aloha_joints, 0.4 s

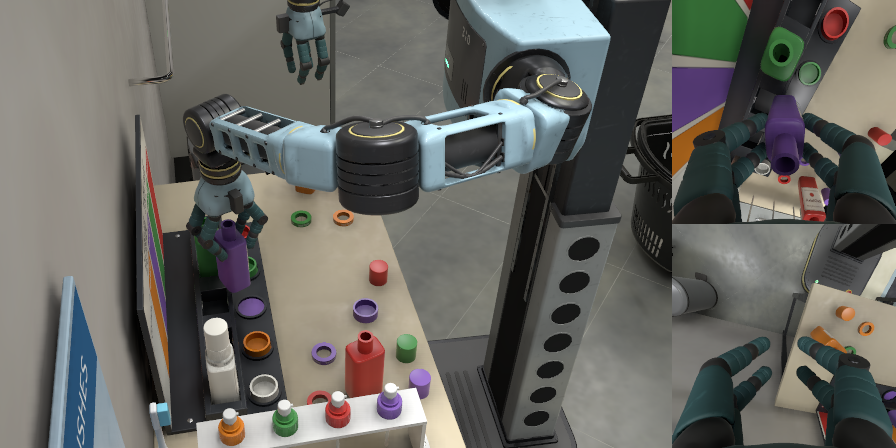R joints 113 86 -111 136 92 -90 -58, 336 -294 1000, 0 0 -100, -32 95 0, 28, tips 19 -22 131, 19 22 131, -19 22 131, -19 -22 131. L joints 101 32 -112 92 -80 74 -96, 501 127 950, 0 0 -100, -89 -46 0, 31, tips 19 25 130, 19 -23 130, -19 -23 130, -19 24 130. Torso joints 723. Base. Camera 460 1059 1789, -10 -75 -66, -99 13 0
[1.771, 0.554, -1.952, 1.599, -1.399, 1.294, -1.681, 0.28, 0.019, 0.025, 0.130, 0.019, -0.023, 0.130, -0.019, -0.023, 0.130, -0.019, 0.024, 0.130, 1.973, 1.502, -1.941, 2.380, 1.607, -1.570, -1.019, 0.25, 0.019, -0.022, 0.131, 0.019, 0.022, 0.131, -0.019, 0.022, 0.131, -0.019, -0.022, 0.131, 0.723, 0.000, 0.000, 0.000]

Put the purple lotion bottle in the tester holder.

[1.722, 0.516, -1.958, 1.431, -1.397, 1.284, -2.218, 0.15, 0.019, 0.011, 0.126, 0.019, 0.001, 0.121, -0.019, 0.001, 0.121, -0.019, -0.002, 0.120, 1.975, 1.504, -1.939, 2.381, 1.610, -1.574, -1.019, 0.25, 0.019, -0.022, 0.131, 0.019, 0.022, 0.132, -0.019, 0.022, 0.131, -0.019, -0.022, 0.132, 0.722, 0.000, 0.000, 0.000]
